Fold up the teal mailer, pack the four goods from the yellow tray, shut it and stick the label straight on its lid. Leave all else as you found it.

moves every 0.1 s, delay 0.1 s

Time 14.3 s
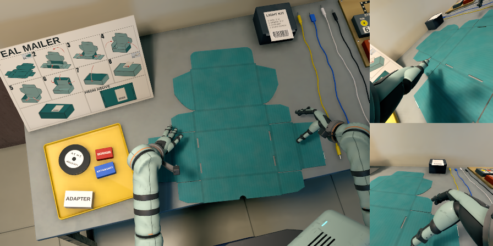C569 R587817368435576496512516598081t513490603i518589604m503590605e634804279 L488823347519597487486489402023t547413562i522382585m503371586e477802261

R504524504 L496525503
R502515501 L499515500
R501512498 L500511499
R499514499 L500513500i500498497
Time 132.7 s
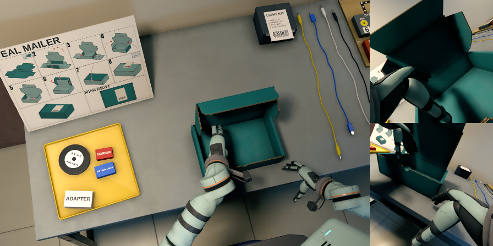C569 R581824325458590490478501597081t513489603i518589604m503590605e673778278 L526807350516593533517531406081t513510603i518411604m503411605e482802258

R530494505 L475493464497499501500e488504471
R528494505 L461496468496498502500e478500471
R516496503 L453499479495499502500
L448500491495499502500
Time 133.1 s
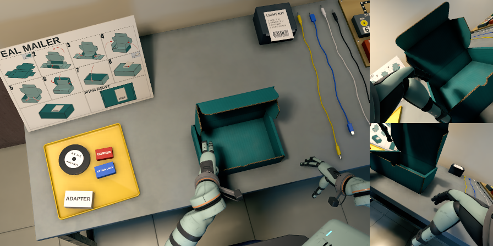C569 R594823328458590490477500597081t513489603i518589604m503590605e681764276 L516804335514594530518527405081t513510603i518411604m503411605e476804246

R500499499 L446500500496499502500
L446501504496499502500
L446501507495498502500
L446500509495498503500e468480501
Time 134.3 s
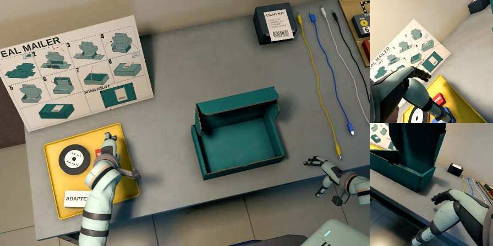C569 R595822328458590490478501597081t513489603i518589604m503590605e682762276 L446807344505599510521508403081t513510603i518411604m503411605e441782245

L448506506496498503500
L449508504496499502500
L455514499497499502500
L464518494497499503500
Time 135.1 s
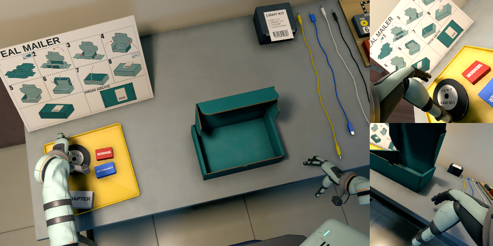C569 R595822328458590490478501597081t513489603i518589604m503590605e682762276 L412816346500600500523500403081t513510603i518411604m503411605e437774253

L501499500
R500499500
R501499500
R501499500
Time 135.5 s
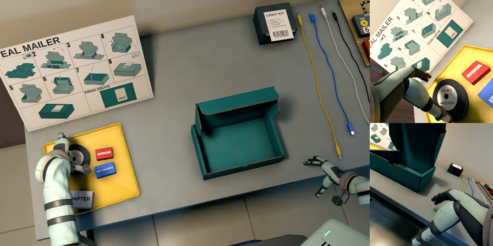C569 R595822328458590490478501597081t513489603i518589604m503590605e682763276 L412816346500600500523500403081t513510603i518411604m503411605e437774253

hold
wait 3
Lt500502499i500498499m500499499
Lt500508497i500491496m500494497
Lt499515492i500484490m500486492
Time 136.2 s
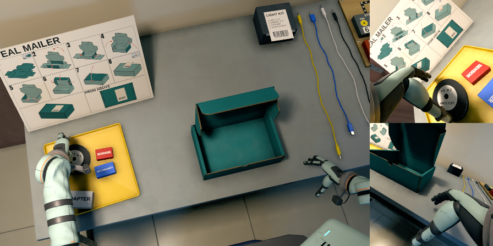C569 R596823328458590490478501597081t513489603i518589604m503590605e682762276 L412816346500600500523500403081t513511603i518410604m503410605e437774253

Lt498517488i500482487m500482488
Lt499514488i500489490m500487490
Li500493492m500490492
Lt501503496
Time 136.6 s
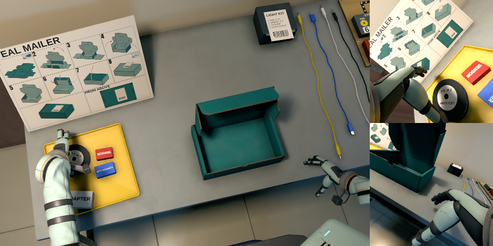C569 R596823328458590490478501597081t513489603i518589604m503590605e682762276 L412816346500600500523500403081t512529591i518393593m503393594e437774253

Li500498498
hold
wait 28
L501509499t500496505i500504504m500505504
L502520498i500505504
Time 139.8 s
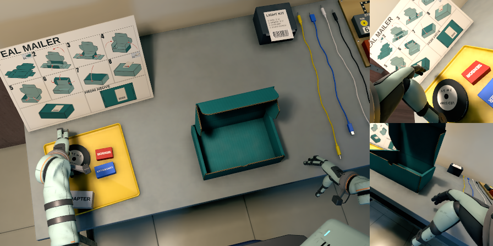C569 R596823328458590490478501597081t513489603i518589604m503590605e682762276 L412816346500600500523500403081t512531589i518390590m503389591e437774253

L501521498t500496504m500505504
L501519499t500497502i500505504m500505504
L501517499
L500514499
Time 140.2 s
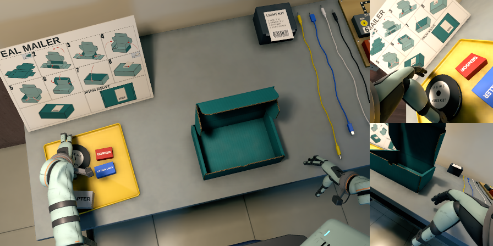C569 R596823328458590490478501597081t513489603i518589604m503590605e682762276 L413825346500600500523500403081t512527594i518395594m503395595e440777253

L500508499t500498501
Lt501500500i500502501m500501500
Lt500501500i501500500m501500500
Lt500501499i500501501m500501500
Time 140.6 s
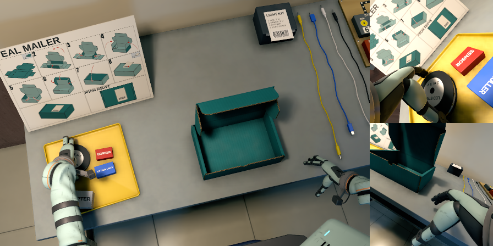C569 R596823328458590490478501597081t513489603i518589604m503590605e682762276 L413830346500600500523500403081t513525595i518399596m503398597e441778254

Lt500498501i500503502m500502501
Lt500496502i500505503m500505503
Lt500497502i500506503m500504503
Lt500498502i500505503m500504503
Lt500499501m500504503
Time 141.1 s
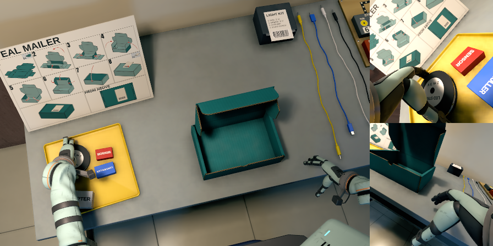C569 R596823328458590490478501597081t513489603i518589604m503590605e682762276 L412830346500600500523500403081t513522596i518402599m503401600e441778254

Lt500498502i500503502m500504503
Lt500496503i500504503m500505503
Lt500496503m500505503
Lt500495502i500505503m500506502
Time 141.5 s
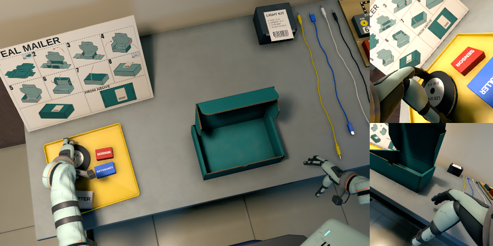C569 R596823328458590490478501597081t513489603i518589604m503590605e682762276 L412830346500600500523500403081t513520598i518406602m503405603e441778254

Lt500498500i500503501m500506502
Lt500500499m500506501
hold
Lm500505501
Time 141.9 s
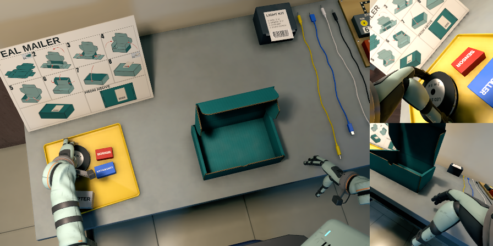C569 R596823328458590490478501597081t513489603i518589604m503590605e682762276 L413830346500600501523501403081t513518599i518408603m503408604e441778254

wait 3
Lt500498501m500499500
Lt500495502i500504501m500501500
Lt500491503i500507502m500503500
Lt500491504m500504501
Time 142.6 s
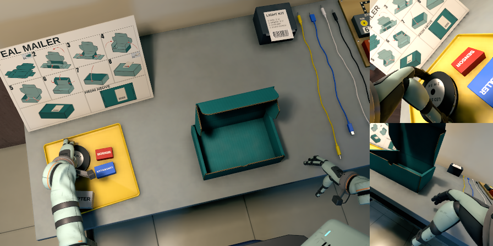C569 R596823328458590490478501597081t513489603i518589604m503590605e682762276 L413830346500600501523501403081t513517599i518409603m503409604e441778254

Lt500492503i500508503m500505502
Li499509503
Lt500493502m500505501
L501499499t500495501
L500495499
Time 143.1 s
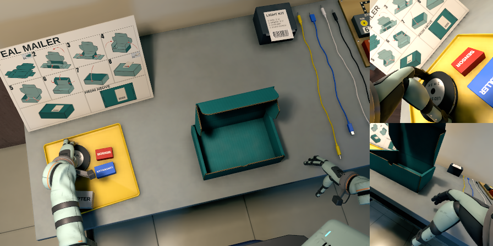C569 R596823328458590490478500597081t513489603i518589604m503590605e682762276 L413829346500600501523501403081t513514601i518408603m503409605e441778254

L500488499
L500478500
L501474499e496495499
R501499499 L501482499t498495501i500511503
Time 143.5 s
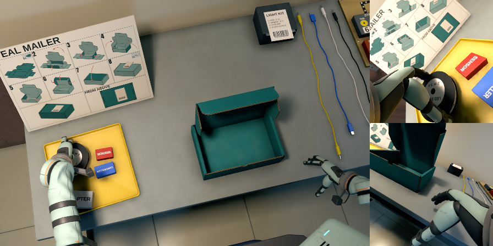C569 R595823328458590490478501597081t513489603i518589604m503590605e682762276 L412823346500600500523501403081t514515601i518408603m503410605e439777253

hold
hold
Li499509503
hold
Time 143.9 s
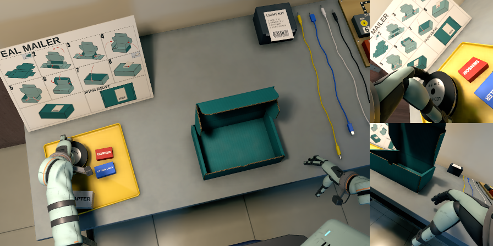C569 R596823328458590490478501597081t513489603i518589604m503590605e682762276 L413821346500600500523500403081t513515601i518409603m503410605e439776253

hold
Lt499496501i500511503
L501498499
hold
hold
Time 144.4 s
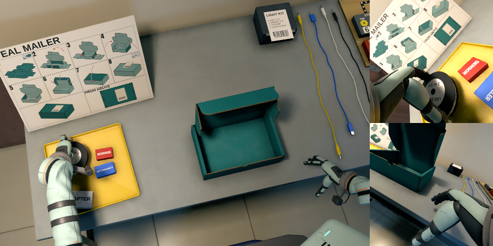C569 R596823328458590490478501597081t513489603i518589604m503590605e682762276 L413821346500600500523500403081t513516600i518410603m503411605e439776253

hold
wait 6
L505485498
L513473497
L526474493
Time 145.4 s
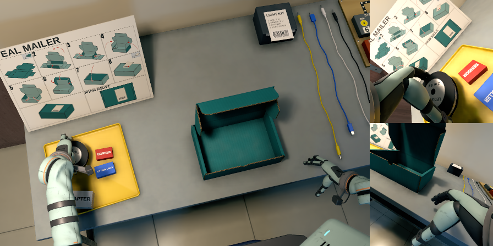C569 R596823329458590490478501597081t513489603i518589604m503590605e682762276 L414817345500600500523501403081t513516600i518410603m503411605e438776252

L537480490
L547487489
L553492488
L555495488
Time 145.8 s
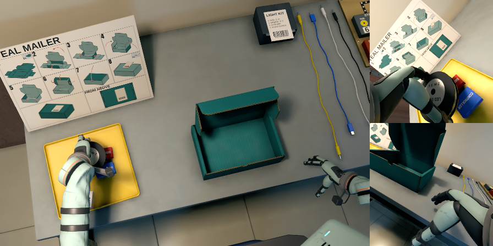C569 R596823328458590490478501597081t513489603i518589604m503590605e682762276 L432810342499600501523501403081t513516600i518410603m503411605e437776246

L555497488
L554497488e513516500
L555497488i498510503m501504501
L555497489
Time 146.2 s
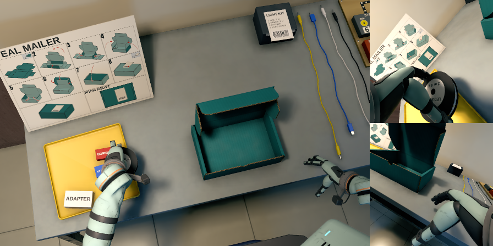C569 R596823328458590490478501597081t513489603i518589604m503590605e682762276 L455809337499600501524501403081t513516600i518410603m503411605e441782244

L555497490
L555497491
L555498492
L555498493
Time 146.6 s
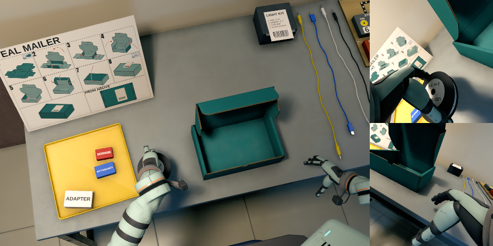C569 R596823328458590490478501597081t513489603i518589604m503590605e682762276 L480808333499600501524501403081t513516600i517409603m504411605e450789248

L555498495
L554498499
L554498502
L554498506
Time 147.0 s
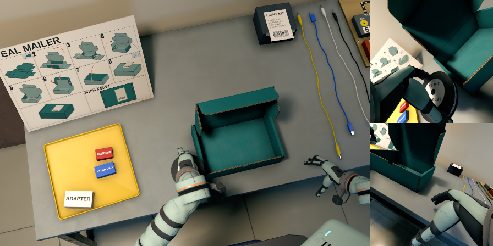C569 R596823328458590490478501597081t513489603i518589604m503590605e682762276 L504808332499600501524501403081t513516600i517409603m504411605e465797256

L553498511e539502527
L552499515500500499500e527491534
L551499517e519483540
L549500520e523482538
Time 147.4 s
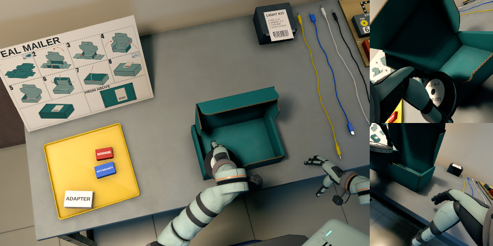C569 R596823329458590490478501597081t513489603i518589604m503590605e682762276 L528808338499600500524500403081t513516600i517409603m504411605e482798269

L546500523e531484532
L542500525e531482528
L536501526e526480526
L521505527e514481522
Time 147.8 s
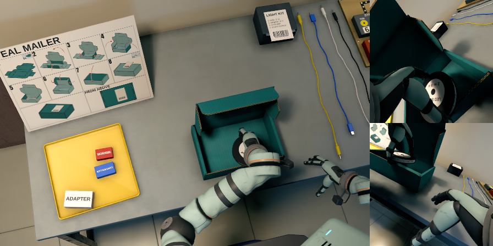C569 R596823329458590490478501597081t513489603i518589604m503590605e682762276 L548808348499600500524500403081t513516600i517409603m504411605e494790283

L506511525e503485517
L499519519e498490510
L496526512
L496532506
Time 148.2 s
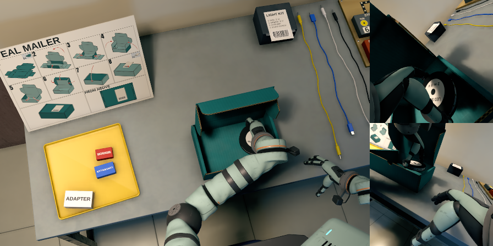C569 R596823329458590490478501597081t513489603i518589604m503590605e682763276 L552815358499600500524500403081t513516600i517409603m504411605e498783291

L497535503
L498527501
L498516499i500511503
L498507499
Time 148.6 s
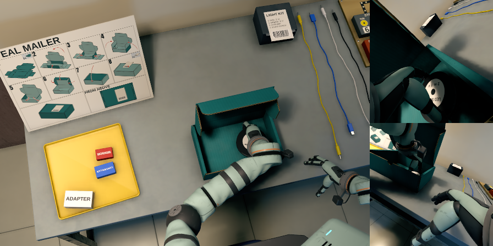C569 R596823328458590490478501597081t513489603i518589604m503590605e682762276 L552829360500600500524500403081t513516600i517409603m504411605e498784290

Lt500496501i500508502m500503500
Lt500499501i500502501m500501501
Lt500501500i499499500m500500501
Lt500501499i499499499m500499500
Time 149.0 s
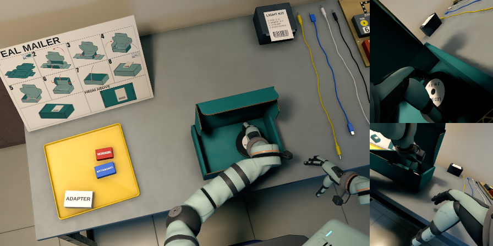C569 R596823328458590490478500597081t513489603i518589604m503590605e682763276 L552830360500600501523501403081t513517600i518408603m504411605e498784290

Lt499501499i499499499m500497499
Lt499502498i500498498m500496498
Lt500504497i500491494m500491495
Lt503508495i500488491m500487492
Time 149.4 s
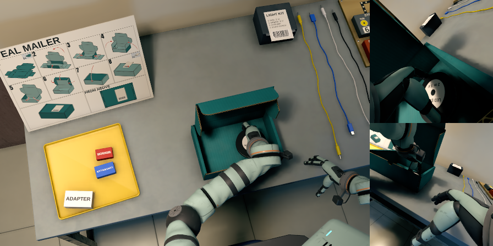C569 R596823329458590490478501597081t513489603i518589604m503590605e682763276 L552830360500600501523501403081t512520598i517408603m503408604e498784290

Lt499507494i501487489m500490494
Lt499503497i501494494
Lt499498501i500499499m500499499
Lt500497502i500502502
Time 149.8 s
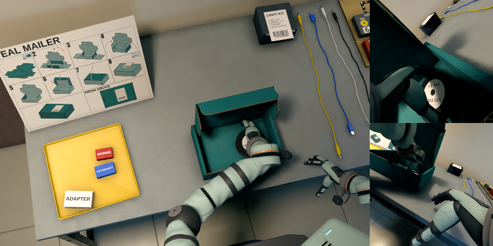C569 R596823329458590490478501597081t513489603i518589604m503590605e682762276 L551830360500600500523500403081t512527593i518396594m503397597e498785290

hold
Lt500499501
hold
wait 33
L499475498e497496504
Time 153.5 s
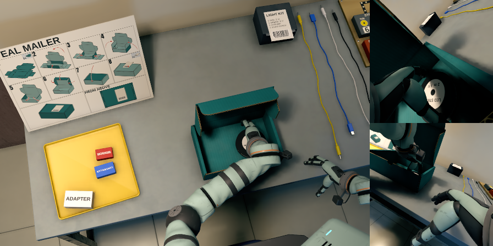C569 R596823329458590490478501597081t513489603i518589604m503590605e682762276 L551830360500600500523500403081t513524596i518398596m503397597e498785290

L499454497e498494506
L499454493e501497503
L500463486t500498501i500502502m500503502e503502498
L498475477t500493504i500507505m500508505
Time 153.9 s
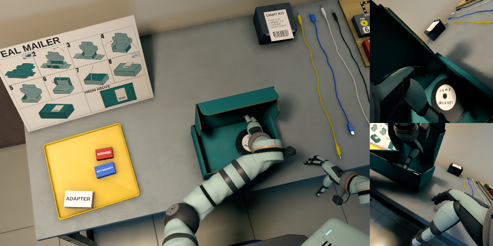C569 R596823329458590490478501597081t513489603i518589604m503590605e682762276 L551816358500600500523500403081t513524596i518398596m503397597e497783291

L492484470500501501500t500489506i500511507m500512507
L477491467500502501500t500490506i500513507m500512506
L463496467499502500500i500513505m500511504e470519474
L454498470499502500500t500495503i500512503m500511502e458512477
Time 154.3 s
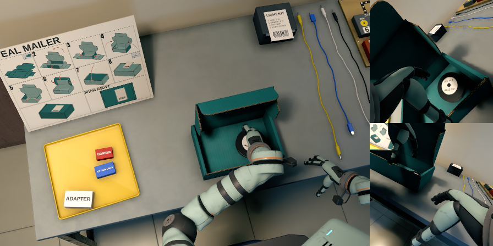C569 R596823328458590490478501597081t513489603i518589604m503590605e682762276 L547808347500600501522501402081t512515601i518407602m503408604e494790283

L451499473500503501500t500492502i500509501m500506500e454506477
L450499476499503501500t500488502i500507501m500505500e454502474
L449499478499503500500t500491501i500504500m500505500e453498472
L448499481499503500500t500494500e451493472
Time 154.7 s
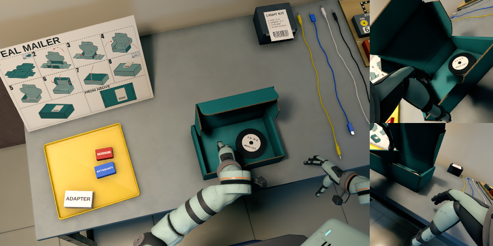C569 R596823329458590490478501597081t513489603i518589604m503590605e682762276 L526808335500600501518501402074t512506604i518420605m504418605e474793272

L447500484499503501500t500498500i500502500m500501500e452487471
L447499487500503501500t500493501i500504501m500503500e453482469
L446499489500503500500t500499500i500499500m500501500
L446499490499503500500i500499500
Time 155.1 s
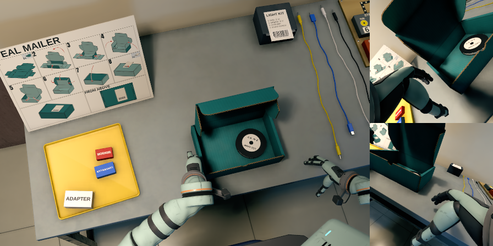C569 R596823329458590490478501597081t513489603i518589604m503590605e682762276 L504808328500600501513501401065t513499605i518423605m504421605e453788259

L446498490500503500500
L447499490500502500500
L447499491500502501500
L446498491500503501500
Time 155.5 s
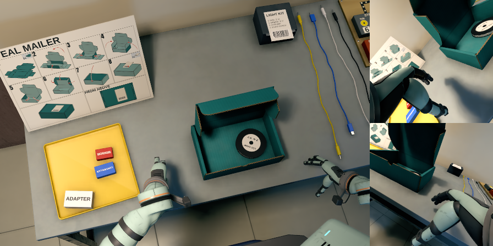C569 R596823328458590490478501597081t513489603i518589604m503590605e682762276 L480808324501600500509500400064t513499604i518423606m504422605e436776243

L446498491500503500500
L447499492500503500500
L447499492500503500500
L448498492500502500500e493476481
